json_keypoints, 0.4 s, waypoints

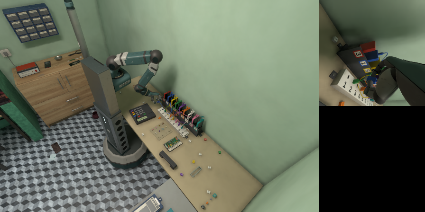R 268 -291 134, -3 -57 -82, 90 -38 23, 4, tips 19 34 107, 18 61 108, 7 45 62. Base. Camera -541 -1028 1249, 51 46 -73, 68 -73 1
{"arm": {"points": [272.2, -222.9, 233.0, 257.8, -286.4, 131.6, 279.0, -295.4, 136.9], "thumb": [18.6, 34.3, 106.9], "index": [18.2, 60.7, 108.0], "middle": [6.7, 45.1, 62.3]}, "base": [0.0, 0.0, 0.000]}

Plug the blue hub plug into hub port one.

{"arm": {"points": [285.5, -230.5, 197.4, 264.5, -316.4, 115.7, 284.1, -320.1, 116.9], "thumb": [20.5, 57.8, 90.8], "index": [22.5, 38.9, 93.2], "middle": [6.7, 45.2, 62.2]}, "base": [0.1, 0.0, 0.000]}
